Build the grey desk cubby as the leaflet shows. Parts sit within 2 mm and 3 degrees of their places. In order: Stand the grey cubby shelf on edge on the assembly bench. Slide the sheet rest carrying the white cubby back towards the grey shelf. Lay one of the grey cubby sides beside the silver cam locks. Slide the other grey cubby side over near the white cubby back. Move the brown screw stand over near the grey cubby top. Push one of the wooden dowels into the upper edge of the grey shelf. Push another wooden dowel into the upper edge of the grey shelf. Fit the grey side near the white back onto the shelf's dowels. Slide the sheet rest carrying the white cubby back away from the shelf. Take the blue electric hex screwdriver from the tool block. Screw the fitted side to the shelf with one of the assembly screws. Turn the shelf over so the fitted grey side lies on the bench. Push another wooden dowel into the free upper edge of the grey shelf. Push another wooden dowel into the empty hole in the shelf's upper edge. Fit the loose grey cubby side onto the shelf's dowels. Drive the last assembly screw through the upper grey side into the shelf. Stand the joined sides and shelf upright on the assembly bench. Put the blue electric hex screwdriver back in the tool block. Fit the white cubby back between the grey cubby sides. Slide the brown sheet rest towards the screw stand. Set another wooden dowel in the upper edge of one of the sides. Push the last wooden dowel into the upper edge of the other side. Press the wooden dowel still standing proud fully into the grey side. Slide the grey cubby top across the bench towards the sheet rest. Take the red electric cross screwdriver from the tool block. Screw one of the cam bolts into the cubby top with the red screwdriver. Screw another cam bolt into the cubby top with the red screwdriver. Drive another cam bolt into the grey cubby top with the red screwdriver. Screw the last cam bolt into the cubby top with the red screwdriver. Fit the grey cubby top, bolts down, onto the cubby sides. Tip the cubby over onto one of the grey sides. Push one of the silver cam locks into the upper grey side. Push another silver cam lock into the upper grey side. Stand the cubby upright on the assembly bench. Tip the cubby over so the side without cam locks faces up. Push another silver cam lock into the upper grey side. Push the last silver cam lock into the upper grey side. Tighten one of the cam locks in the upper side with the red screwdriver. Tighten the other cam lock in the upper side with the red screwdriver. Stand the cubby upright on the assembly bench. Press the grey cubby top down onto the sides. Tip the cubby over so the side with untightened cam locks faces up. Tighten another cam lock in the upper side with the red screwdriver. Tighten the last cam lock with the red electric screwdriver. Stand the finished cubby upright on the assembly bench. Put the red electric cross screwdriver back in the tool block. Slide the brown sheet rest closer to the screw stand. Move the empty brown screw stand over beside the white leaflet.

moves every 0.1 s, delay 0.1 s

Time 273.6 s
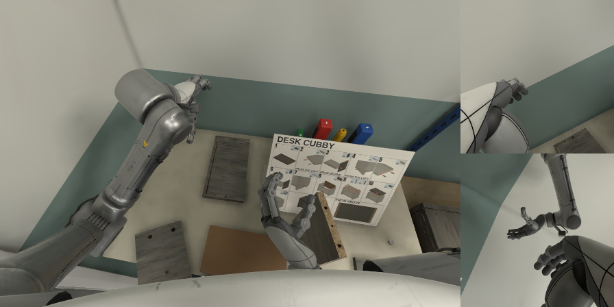C556 R535610299537492592413462532081t511502634i525600636m506600635r489600631e625623256 L481613357524597510486514402104t506539615i525358611m507358613r489356608e425630283 E495556

hold
hold
hold
hold
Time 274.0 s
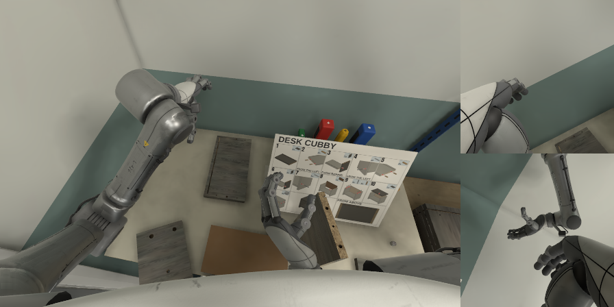C556 R534611299537492592414461532081t511502634i525600636m506600635r489600631e620623257 L480613357523597511486514402104t506539615i525358611m507358613r489356608e420630283 E495556

hold
hold
hold
hold
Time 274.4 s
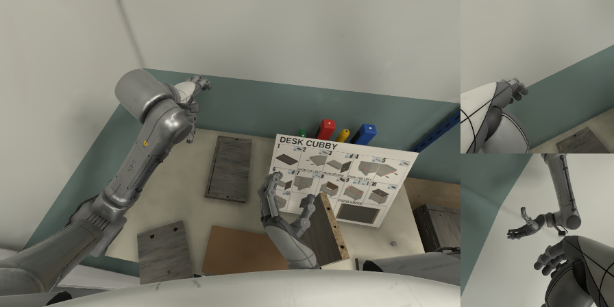C556 R534610299537492592413461532081t511502634i525600636m506600635r489600631e622623257 L480613357523597510486514402104t506539615i525358611m507358613r489356608e422630282 E495556

B497499500
B488498500
B474496500
B460493500
